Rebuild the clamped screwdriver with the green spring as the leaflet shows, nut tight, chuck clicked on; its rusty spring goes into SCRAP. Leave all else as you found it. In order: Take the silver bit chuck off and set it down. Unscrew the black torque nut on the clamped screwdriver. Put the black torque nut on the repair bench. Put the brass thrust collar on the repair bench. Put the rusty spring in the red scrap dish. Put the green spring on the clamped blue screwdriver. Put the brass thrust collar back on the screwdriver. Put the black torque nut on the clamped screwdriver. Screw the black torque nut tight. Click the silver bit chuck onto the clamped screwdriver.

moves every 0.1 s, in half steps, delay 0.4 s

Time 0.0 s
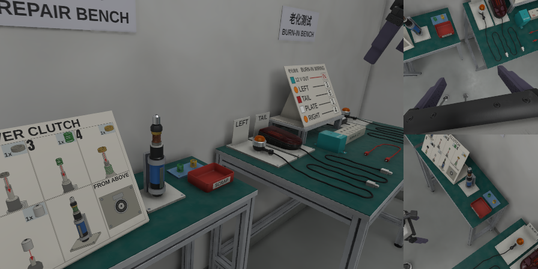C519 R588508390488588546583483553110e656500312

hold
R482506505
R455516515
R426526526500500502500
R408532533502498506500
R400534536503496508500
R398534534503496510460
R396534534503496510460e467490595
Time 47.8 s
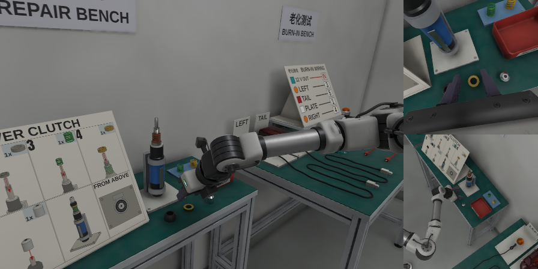C519 R493601419463577552582500558042e604540391

R466408505e473442508
R461422515500498500500
R454454531500498500500
R449484546
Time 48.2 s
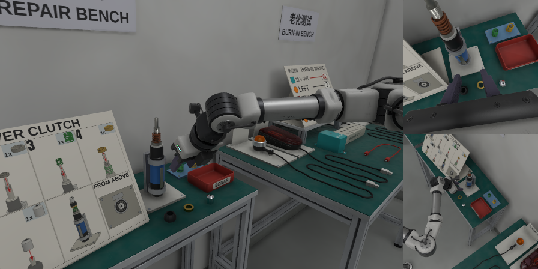C519 R487579418461577550579500561042e600528394

R454508550
R461518545
R473518536
R480514526
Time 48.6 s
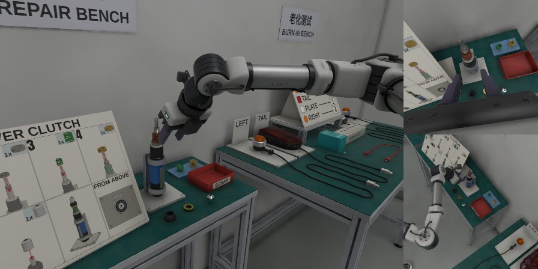C519 R478566423460577549578500563042e591522396

R489508515
hold
hold
R500500500502500500460
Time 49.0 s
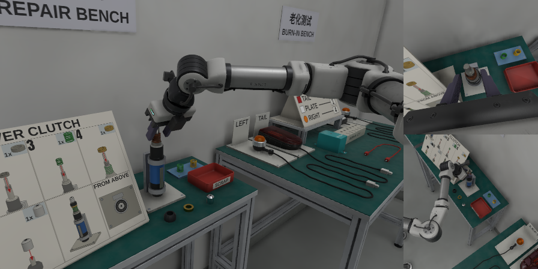C519 R470569431460578549578500563042e584524398

R500500500500500500460
R500500498500500500460
hold
hold
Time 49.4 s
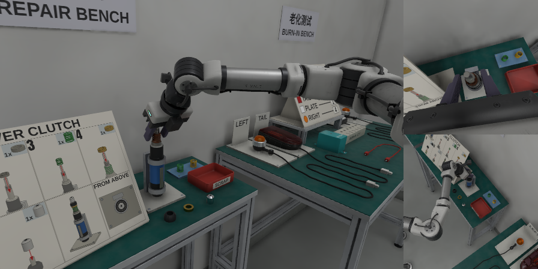C519 R470569433460577549578500563042e583525398

R500500500500500500468
R500500500
hold
hold
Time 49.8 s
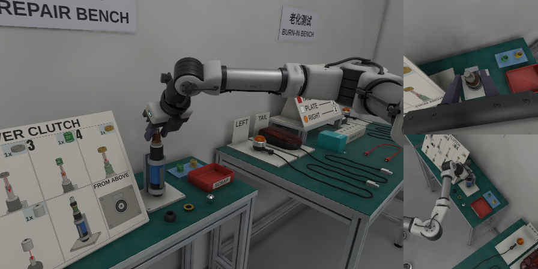C519 R470569433460577550578500563025e583524398

hold
R500472500
R500442500
R500422500
R500418502500500500500
R506424506
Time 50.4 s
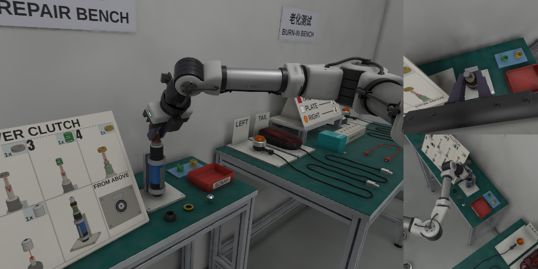C519 R470567433460577550578500563023e583524398

R517434511
R538458527
R562482546500502500500
R578498556500504500500
